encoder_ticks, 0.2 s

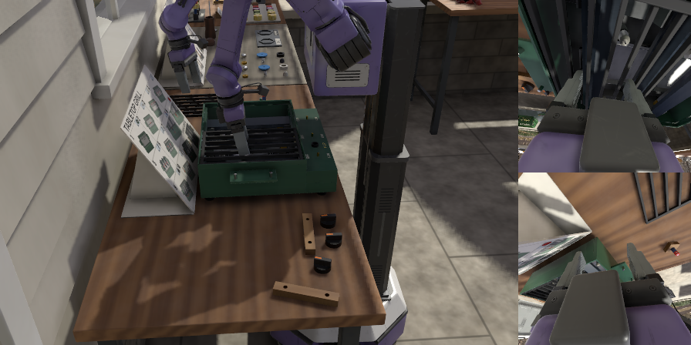R joints 133 4 18 94 3 -60 54, 493 -145 173, -17 6 -98, -30 -95 0, 79. L joints 146 2 14 132 -8 -31 36, 320 176 130, -20 -1 -98, 4 -100 0, 77. Torso joints 808. Base. Camera 270 1412 814, 1 -84 -53, -100 1 -2
3565,2094,2248,3117,2081,1363,2660,79,3704,2073,2207,3547,1961,1693,2462,77,808,0,0,2048

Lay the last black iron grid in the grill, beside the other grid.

3589,2168,2166,3234,1949,1509,2510,79,3771,2096,2203,3565,1978,1636,2467,77,808,0,0,2048
